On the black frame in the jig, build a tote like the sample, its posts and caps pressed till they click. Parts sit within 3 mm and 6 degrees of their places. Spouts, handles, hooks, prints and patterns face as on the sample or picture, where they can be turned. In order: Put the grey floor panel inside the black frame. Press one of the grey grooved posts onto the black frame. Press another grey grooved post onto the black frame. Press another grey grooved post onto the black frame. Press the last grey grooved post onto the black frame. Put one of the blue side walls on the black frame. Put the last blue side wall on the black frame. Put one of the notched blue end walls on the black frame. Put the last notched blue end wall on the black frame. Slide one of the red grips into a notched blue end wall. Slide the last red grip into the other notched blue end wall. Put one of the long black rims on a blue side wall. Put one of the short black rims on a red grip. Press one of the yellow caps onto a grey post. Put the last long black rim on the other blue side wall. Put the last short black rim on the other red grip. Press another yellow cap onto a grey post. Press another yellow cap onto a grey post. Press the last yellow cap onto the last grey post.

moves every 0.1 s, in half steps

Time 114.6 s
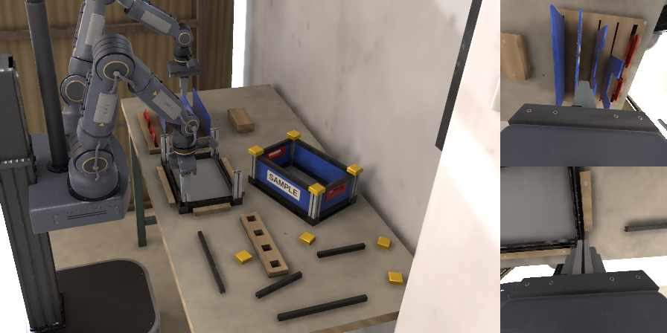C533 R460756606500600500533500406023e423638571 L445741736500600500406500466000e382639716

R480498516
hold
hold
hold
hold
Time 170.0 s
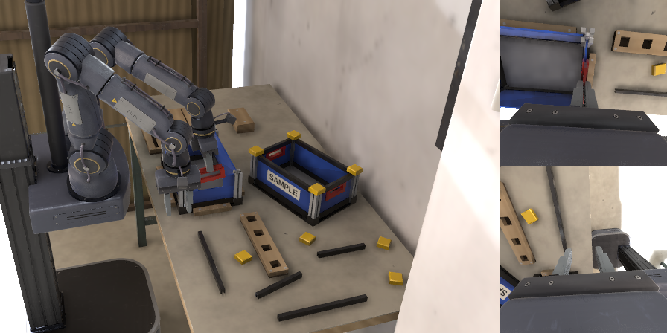C533 R462740556500600500406500466044e400636563 L479744614510599503533500406003e404658640

L502508502496500509500
hold
hold
hold
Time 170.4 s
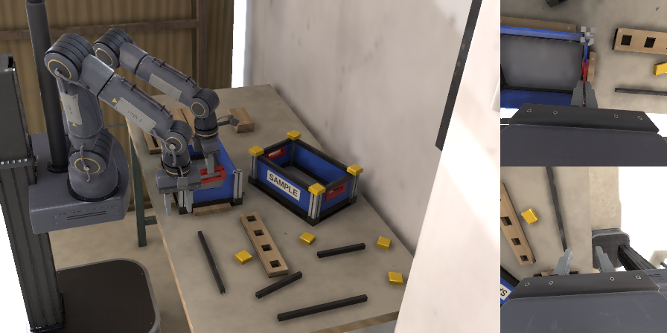C533 R462740556500600500406500466044e400636563 L479745614507600502533500406003e406659641

hold
L499512504498500508500
L501526504495500513500
L502534502496500509500
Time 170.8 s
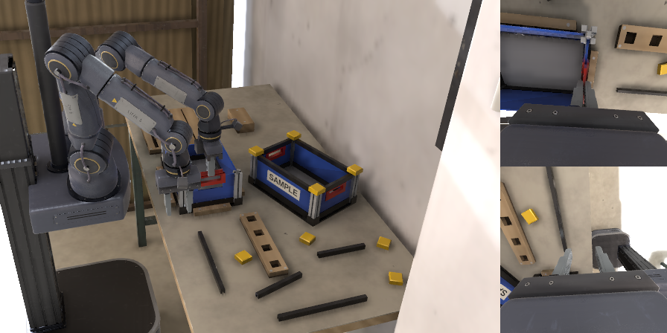C533 R462741556500600500406500466044e400636563 L480749615501600500533500406003e410661642

L500530502497500504500
L498524502
L498518502
L498510502
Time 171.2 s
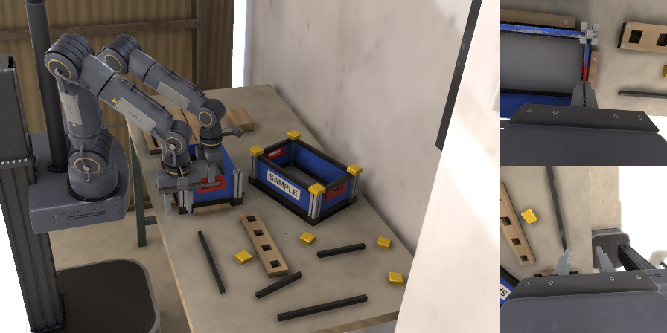C533 R462740556500600500406500466044e399636563 L480754615500600500533499406003e412664641

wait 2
L498502502500500500523
hold
L498500502
L498498502
